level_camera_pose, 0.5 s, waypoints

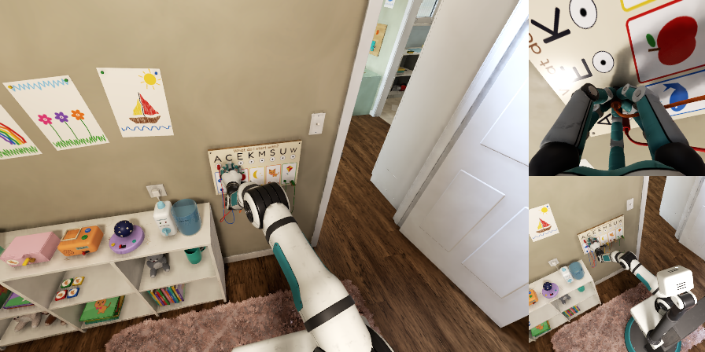R -177 694 898, -21 0 98, -93 31 -20, 9, tips 0 -15 146, 12 -5 147, 7 9 145, -7 9 147, -13 -5 146. Base. Head -12 40. Camera 1668, 0 64 77, 100 0 0
R456674474479500598407531480009t500500500i500500500m500500500r500500500l500500500 B500500500 E500500

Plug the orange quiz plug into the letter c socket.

R456673472479500598407531480012t500498500i502500500m501502500r500501500l499500500
